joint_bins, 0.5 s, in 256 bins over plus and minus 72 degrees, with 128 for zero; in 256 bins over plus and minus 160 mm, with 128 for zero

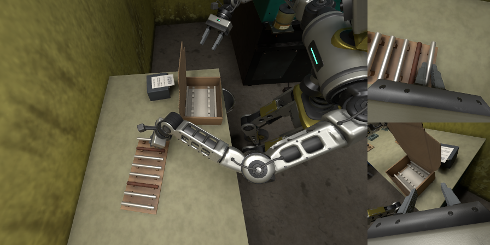R joints 76 82 -76 117 -69 43 -29, 455 -234 181, 46 64 -62, 81 -59 0, 60. L joints 65 28 -60 63 -132 65 28, 676 224 54, 54 -2 -84, -4 -100 0, 13. Torso joints 386. Base. Camera 462 485 723, 11 -47 -88, -99 -10 -7

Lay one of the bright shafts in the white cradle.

128 128 128 128 128 128 128 139 120 154 133 181 130 147 151 0 128 128 128 128
